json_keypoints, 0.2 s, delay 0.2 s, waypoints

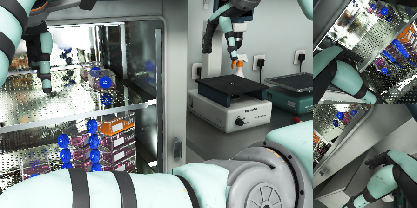R 339 52 1293, 0 0 -100, 100 0 0, 81, tips 13 -10 103, 18 89 104, 3 90 105. L 309 424 1287, 0 0 -100, -100 0 0, 61, tips 13 11 103, 13 -89 104, 5 -36 65. Camera -210 462 1416, 85 -40 -34, -43 -90 -2
{"right": {"points": [338.9, 52.6, 1412.8, 288.2, 52.4, 1293.0, 388.8, 52.5, 1292.7], "thumb": [12.6, -10.3, 103.3], "index": [17.8, 89.0, 104.3], "middle": [3.4, 89.6, 105.3]}, "left": {"points": [309.3, 423.8, 1407.4, 268.8, 423.7, 1287.5, 349.3, 423.6, 1287.4], "thumb": [12.8, 10.6, 103.2], "index": [13.3, -88.8, 103.9], "middle": [5.2, -36.2, 64.5]}}

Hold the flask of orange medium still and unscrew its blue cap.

{"right": {"points": [339.3, 52.3, 1413.2, 288.8, 52.3, 1293.3, 389.4, 52.3, 1293.1]}, "left": {"points": [315.0, 417.5, 1394.7, 280.7, 417.4, 1274.8, 349.0, 417.4, 1274.7], "thumb": [12.8, -0.4, 104.2], "index": [12.3, -77.8, 104.9], "middle": [5.3, -37.0, 62.8]}}
